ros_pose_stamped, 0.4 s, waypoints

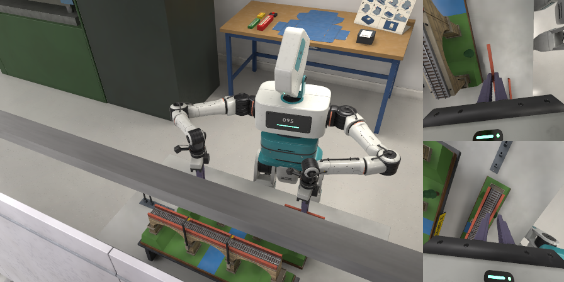R 444 -325 220, 0 0 -100, -99 -15 0, 21. L 419 134 132, 0 0 -100, -98 18 0, 7. Base. Camera 1513 180 1444, -71 -29 -64, -32 94 -8
right_pose: {position: {x: 0.4442, y: -0.3255, z: 0.2202}, orientation: {x: -0.757, y: 0.653, z: 0.000, w: 0.002}}
right_gripper: {position: 0.0215}
left_pose: {position: {x: 0.4187, y: 0.1336, z: 0.1315}, orientation: {x: -0.641, y: 0.767, z: 0.000, w: 0.001}}
left_gripper: {position: 0.0075}
base: {forward: 0.0000, left: 0.0000, turn_left: 0.000}

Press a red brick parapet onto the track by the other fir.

right_pose: {position: {x: 0.4498, y: -0.4289, z: 0.2167}, orientation: {x: -0.874, y: 0.486, z: -0.006, w: 0.002}}
left_pose: {position: {x: 0.4705, y: 0.0870, z: 0.1877}, orientation: {x: -0.641, y: 0.767, z: 0.000, w: 0.001}}
left_gripper: {position: 0.0000}
base: {forward: 0.0000, left: 0.0001, turn_left: 0.000}
